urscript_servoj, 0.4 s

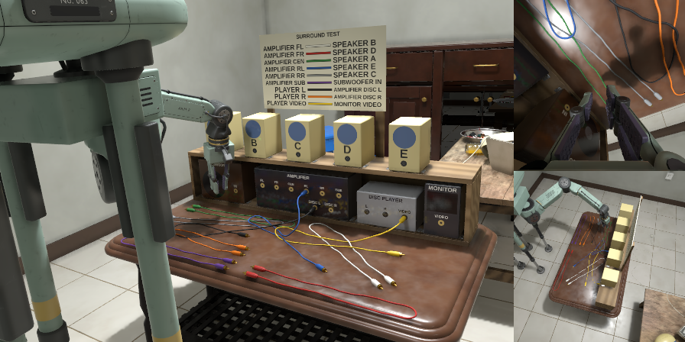R joints -55 108 110 86 -97 -70 -81, 814 192 111, 13 17 -98, -79 61 0, 23. Torso joints 388. Base. Camera -380 -588 562, 85 45 -28, 45 -89 -8
servoj([-0.9583, 1.8800, 1.9189, 1.4943, -1.6989, -1.2222, -1.4087])
rq_move(207)
set_torso([0.388])
set_base([0.000, 0.000, 0.0000])

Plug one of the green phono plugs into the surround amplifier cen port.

servoj([-0.8879, 1.7917, 1.9685, 1.1262, -1.7285, -1.3039, -1.5088])
set_base([0.000, 0.000, -0.0001])
